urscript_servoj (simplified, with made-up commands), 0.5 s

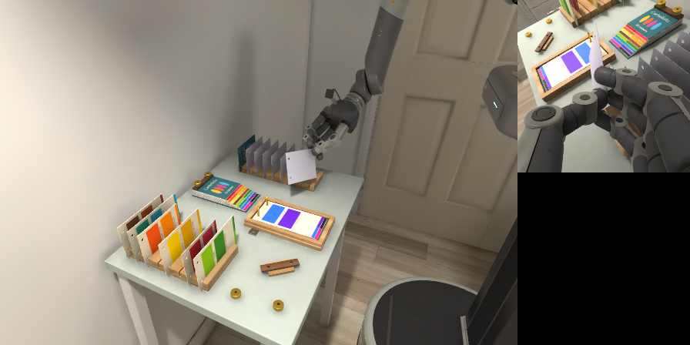R joints 35 58 6 116 66 60 -82, 544 -10 130, 40 73 -56, 76 -60 -24, 0, tips 0 -6 173, 30 -2 173, 0 12 178, -30 -2 174. Torso joints 892. Base. Camera 369 869 599, 32 -79 -53, -93 -37 -1
servoj([0.6079, 1.0073, 0.0989, 2.0299, 1.1461, 1.0548, -1.4229])
rq_move(255)
set_thumb([0.000, -0.006, 0.173])
set_index([0.030, -0.002, 0.173])
set_middle([0.000, 0.012, 0.178])
set_ring([-0.030, -0.002, 0.174])
set_torso([0.892])
set_base([0.000, 0.000, 0.0000])

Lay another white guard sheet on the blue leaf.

servoj([0.6085, 1.1298, 0.1533, 2.1093, 1.3614, 1.1370, -1.2240])
set_thumb([0.000, 0.007, 0.167])
set_middle([0.000, -0.007, 0.170])
set_ring([-0.030, -0.003, 0.174])
set_base([0.000, 0.000, -0.0003])
